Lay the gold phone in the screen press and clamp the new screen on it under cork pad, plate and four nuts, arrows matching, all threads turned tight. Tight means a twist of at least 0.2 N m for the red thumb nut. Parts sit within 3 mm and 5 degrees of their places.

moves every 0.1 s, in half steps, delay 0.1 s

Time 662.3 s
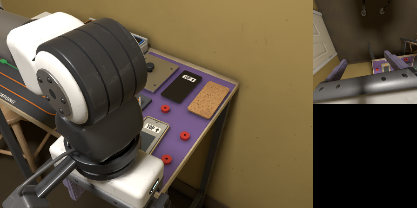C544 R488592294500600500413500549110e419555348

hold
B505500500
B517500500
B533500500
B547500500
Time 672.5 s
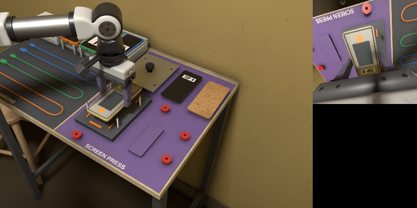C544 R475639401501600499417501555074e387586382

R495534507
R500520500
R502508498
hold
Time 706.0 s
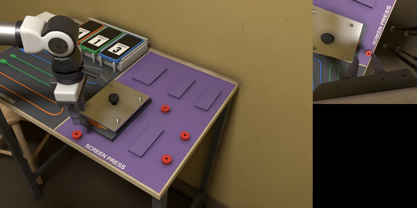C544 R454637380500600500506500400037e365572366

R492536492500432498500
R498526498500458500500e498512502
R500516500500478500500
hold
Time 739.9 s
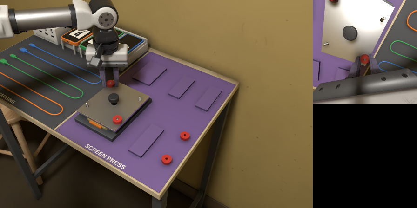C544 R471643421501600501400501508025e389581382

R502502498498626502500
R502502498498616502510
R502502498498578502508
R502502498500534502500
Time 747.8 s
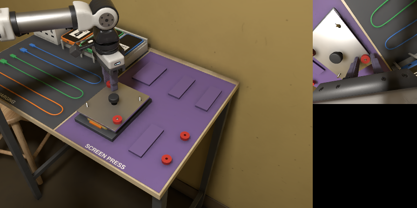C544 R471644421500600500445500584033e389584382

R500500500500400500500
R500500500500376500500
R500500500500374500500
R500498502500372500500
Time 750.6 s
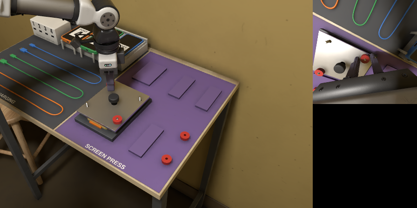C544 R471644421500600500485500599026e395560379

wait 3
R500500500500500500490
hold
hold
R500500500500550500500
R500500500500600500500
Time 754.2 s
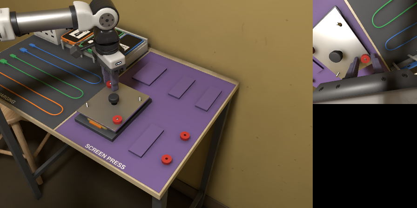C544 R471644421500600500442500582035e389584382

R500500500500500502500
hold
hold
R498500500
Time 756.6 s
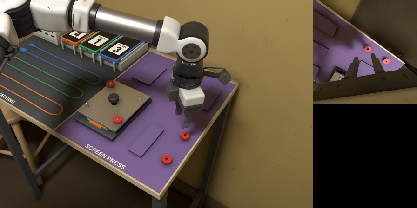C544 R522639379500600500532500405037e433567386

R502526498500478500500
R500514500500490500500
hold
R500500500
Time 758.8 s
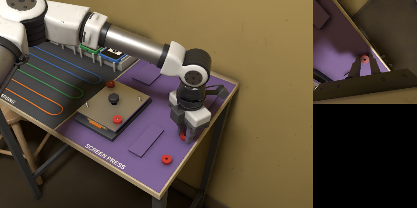C544 R524652378500600500552500414025e437572387

R498458500500476500500
R495438505500446498500
R490434510500414498500
R480442521500396500500e476468493
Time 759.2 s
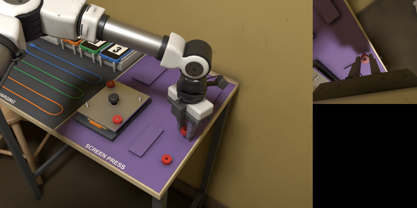C544 R524647378500600500561500421025e435567386

R470458533500392500500e465484497
R460480543500392500500e457490499
R455494547500392500500e454506504
R454502545500392500500e454510504
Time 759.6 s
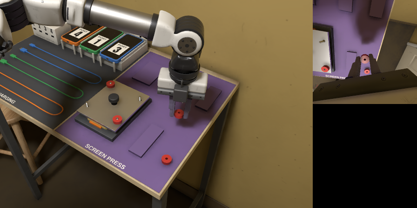C544 R518636384500600500600500491025e429562385

R454506545500392500500
R453504547500392500500
R451502549500392500500
R450502552502394500500
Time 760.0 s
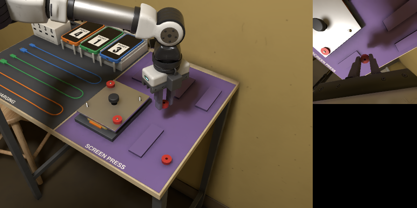C544 R508636393500600500578500563025e420562385

R450502552502400500500
R460502541500430500500
R470502531500466500500
R483502518500490500500
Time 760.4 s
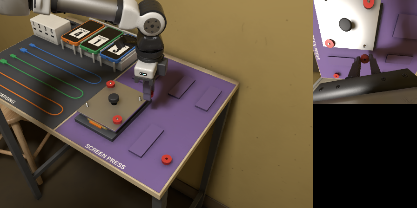C544 R499637404500600500522500598025e413558383

R492500508
hold
R500500500500500500500
hold
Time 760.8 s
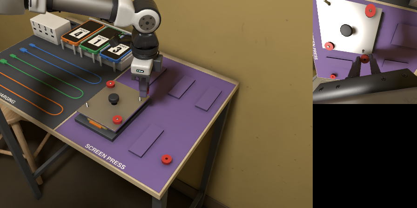C544 R496637406500600500517500598025e412558383

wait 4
R498502498
R494504499
R490504500
R490504500
R489504498
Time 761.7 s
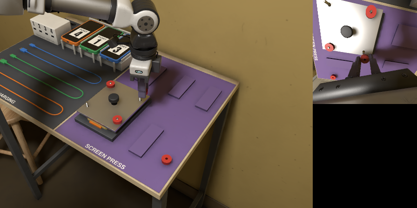C544 R495638406500600500517500598025e411558382

R489506498
R492508500
R496510501
R500510500
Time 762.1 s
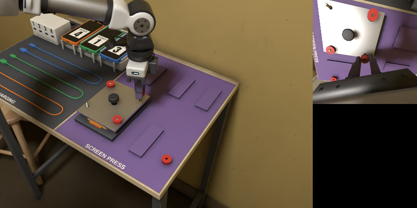C544 R493639406500600500517500598025e409558382

R500510500
R500512500
R500512500
R500512500
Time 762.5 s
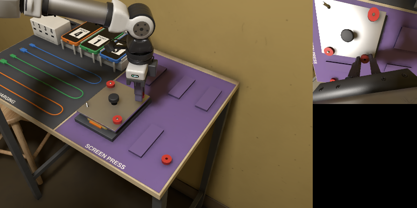C544 R493641406500600500517500598025e409559383

R500510500
R500510500
hold
hold
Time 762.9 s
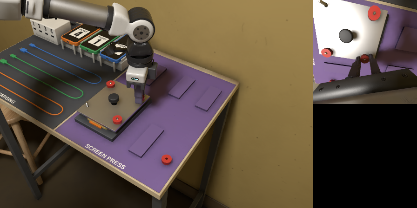C544 R493643406500600500517500598025e409560383

R500504500500548500500
R500504500500598500500
R500504500500624500500
R500504500500626500500
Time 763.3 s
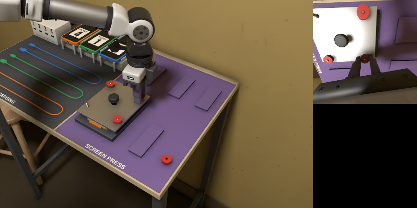C544 R493643406500600500547500588025e409562384

R500504500500626502500e492536510
R502504500500626502500
R502504500498626502500
R502504500498626500500
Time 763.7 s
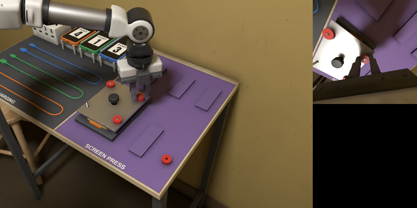C544 R493643406500600501598500519025e407568385

R500504500498626500500
R502504500498626500500
R502504500500626500500
R502504500500626500500
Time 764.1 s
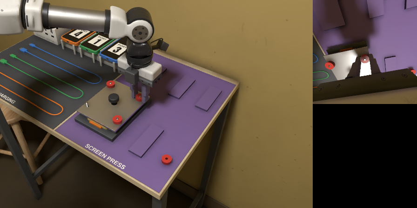C544 R493643406500600500577500437025e406572386

R502504500500626502500
R502504500500626502500
R502504500500626502500
R502504498498628500500
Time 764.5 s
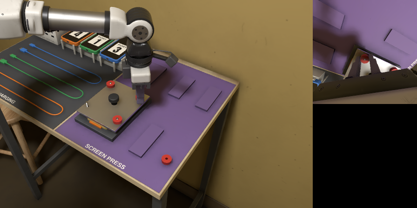C544 R493643406500600500500500400024e405575387

R502504498498628500500
R502504498498626500500
R502504498500626502500
R502504498500626502500e503522503
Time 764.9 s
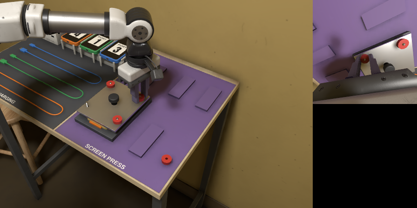C544 R493643406500600500430500429024e405578387

R502504498498626502500
R502504498498626500500
R502504498498628502500
R502504498498628502500
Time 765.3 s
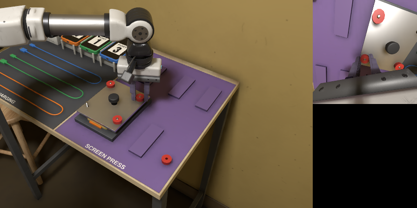C544 R493643406500600501402500519024e405582387

R502502498498626502500
R502502498498618502510
R502502498498580500509
R502502498500536500500
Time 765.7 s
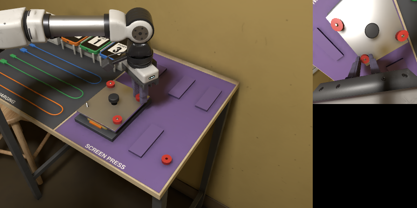C544 R493643406500600500451500587024e405583387

hold
hold
hold
hold
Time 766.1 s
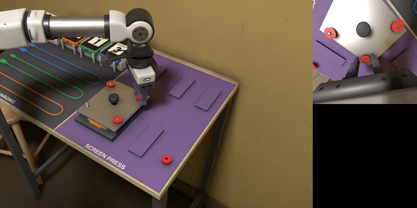C544 R493643406500600500466500594033e405583387

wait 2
R500500500500450500500
R500500500500400500500
R500500500500376500500
R500500500500374498500
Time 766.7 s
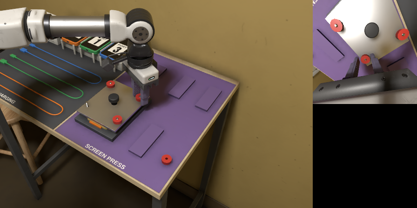C544 R493643406500600500437500577033e405583387

R500500500500374498500
R500500500500374500500
R500500502500374500500e502494500
R500500500502372500500
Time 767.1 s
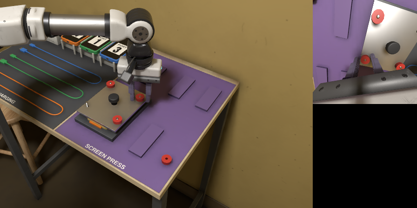C544 R493643406500600500400500500033e405580387

R498500500502372498500
R500500500500374498500
R500500500500374498500
R500500500500374500500
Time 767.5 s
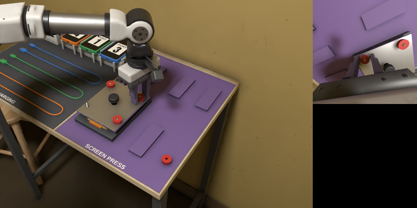C544 R493643406500600500438500421033e405578387

R500500500500372500500
R500500500500372500500
R500500500502374498500
R500500500502374498500
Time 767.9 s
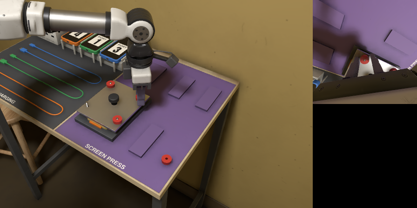C544 R493644406500600500523500403033e406575387

R500500500500374500500
R500498500500372500500
R500500500500372500500
R498500500502374498500
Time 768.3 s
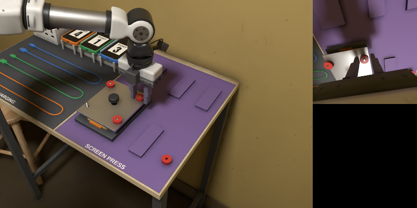C544 R493643406500600500591500458033e406571386

R500500500502374498500
R500500500500374500500
R500500500500374500500
R500498502500372500500
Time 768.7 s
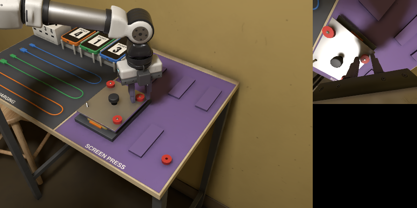C544 R493644406500600500590500544033e407566385

R500500500500372498500e507480494
R500500500502382498485
R500500500500422500500
R500498500500466500500
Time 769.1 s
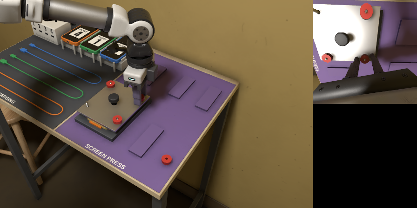C544 R493644406500600500523500597033e409561383

R500500500
R500502500500498500500
hold
hold
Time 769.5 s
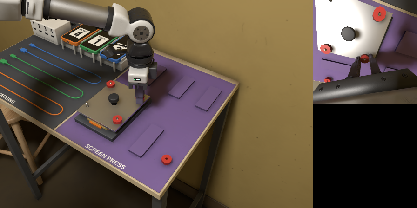C544 R493643406500600500507500600025e409560383

R500502500500500500490
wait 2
R500502500500550500500
R500502500500600500500
R500502500500626502500
R500502500500628502500
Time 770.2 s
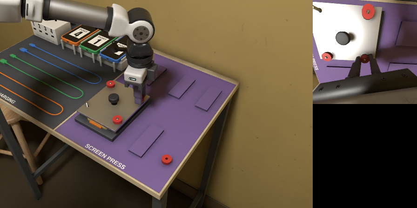C544 R493643406500600500539500592025e408562384

R500502500498628502500
R500502500498628502500
R500502500498628500500e493532508
R500502500498628500500
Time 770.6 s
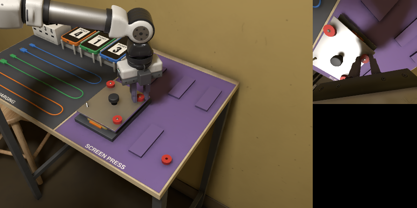C544 R493643406500600500596500527025e407567385

R500502500500628500500
R502502500500628500500
R502502500500626502500
R502502500500626502500
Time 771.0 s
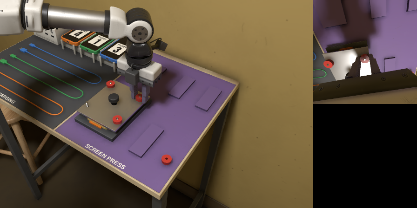C544 R493643406500600500580500441025e406572386

R502502500500628502500
R502502500500628502500
R502502500500628502500
R504502499498626500500e501522504
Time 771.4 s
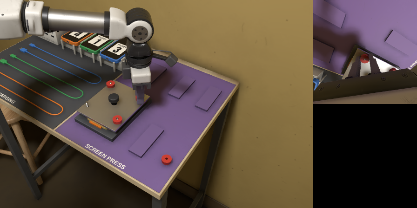C544 R493643406500600500504500400025e405576387

R503502497498626500500
R503502497498628500500
R503502497500628500500
R503502497498628500500
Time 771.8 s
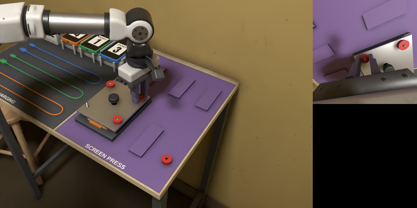C544 R493643406500600500424500435025e405579387

R502502498498628502500
R502500498498628502500
R502500498500628502500
R501500496500626502500
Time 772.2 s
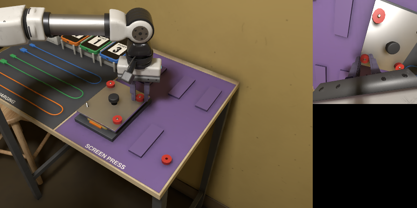C544 R493643406500600500402500519025e405581387

R502500498498626502500e500518502
R502500498498620502510
R502500498498580502508
R502500498500536500500
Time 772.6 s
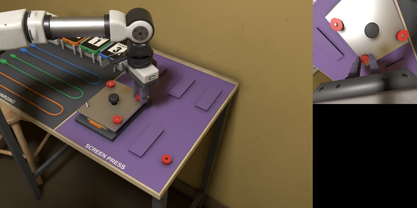C544 R493643406500600500452500588025e405584388

hold
hold
hold
hold
hold
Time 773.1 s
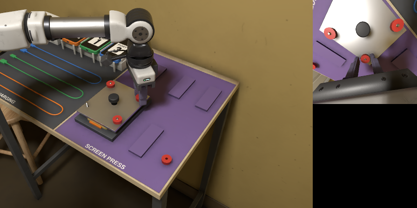C544 R493643406500600500466500594033e405584388

R500500500500450500500
R500500500500400500500
R500500500500376500500
R498500500500374500500
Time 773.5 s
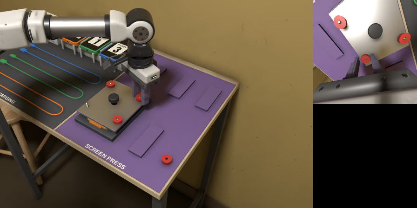C544 R493643406500600500429500571033e405584388

R498500500500372500500
R500500500502372500500
R502500500502374498500
R500500500502374498500
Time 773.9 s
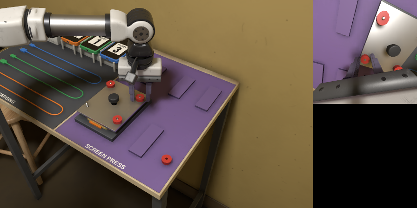C544 R493643406499600500401500488033e405581387

R498500500500372498500
R500500500500372500500
R500500500500374500500
R500500500500374498500
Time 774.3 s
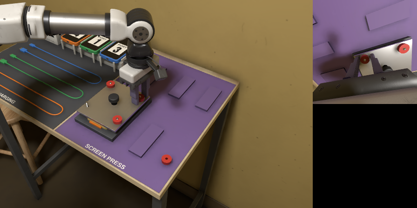C544 R493644406499600500447500415033e405579387

R500500500502374498500
R500500500500374500500
R500500500500374500500
R500500500502372498500
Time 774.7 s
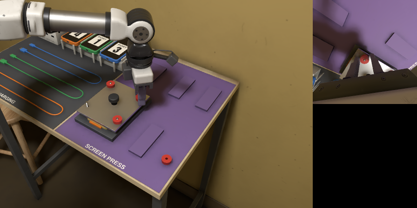C544 R493644406500600500533500406033e406576387

R500500500502372498500
R500500500500374500500
R500498500500374500500
R500498500500374500500
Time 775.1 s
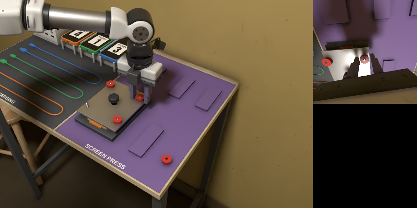C544 R493644406500600500594500467033e406572386

R500500500502372498500
R500500500502372498500
R500500500500374500500
R500500500500374500500
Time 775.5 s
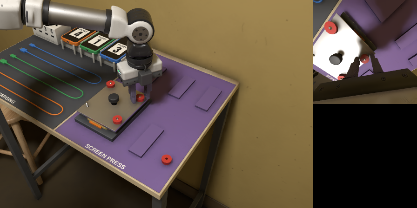C544 R493644406500600500584500554033e407567385

R500500500500374498500
R500500500500382498485
R500498500500420500500
R500500500500464500500
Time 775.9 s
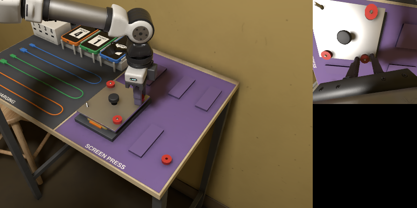C544 R493643406500600500516500599033e408562384

R500500500500492500500
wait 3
R500500500500500500490
hold
hold
R500500500500550500500
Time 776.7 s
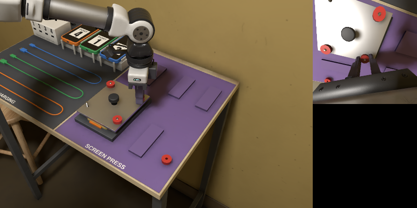C544 R493643406500600500508500600025e409561384

R500500500500600500500
R500500500500624502500
R500500500500626502500
R500500500500626502500
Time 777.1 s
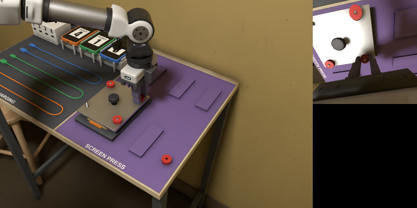C544 R493643406500600500559500581025e408564384

R500500500498626500500e491532506
R500500500498626502500
R500500500498626502500
R502500500500626502500
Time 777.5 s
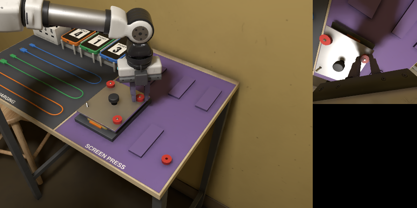C544 R493643406500600500600500504025e406570386

R502500500500626500500
R502500500500626500500
R502500500498626502500
R502500500500626502500
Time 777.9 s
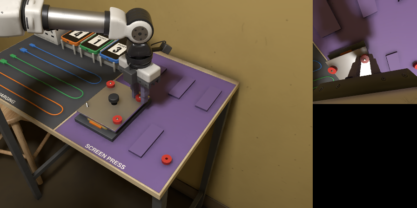C544 R493643406501600500566500425025e405574386

R502500500500626502500
R502500500500626500500
R502500500500626500500
R502500498500626500500e498518502
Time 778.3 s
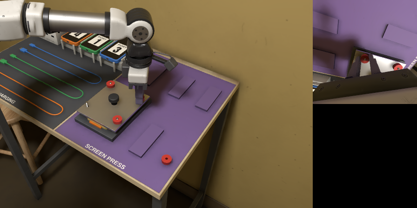C544 R493643406500600500483500401025e405577387

R502500498500626500500
R502500498498628502500
R502500498498628502500
R502500498498626502500
